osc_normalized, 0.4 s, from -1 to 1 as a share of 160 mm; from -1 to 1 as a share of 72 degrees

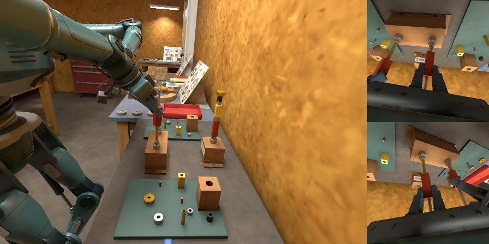R 470 -59 1002, 51 34 -79, -54 84 1, 19. L 470 42 969, 59 -13 -80, 21 98 0, 19. Base. Camera 507 -587 1203, 8 91 -40, 100 -6 7

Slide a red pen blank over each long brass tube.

[0.000, 0.000, 0.000, 0.000, 0.000, 0.000, 0.77, 0.002, -0.005, -0.127, -0.002, 0.001, 0.167, 0.77, 0.000, 0.000, 0.000]
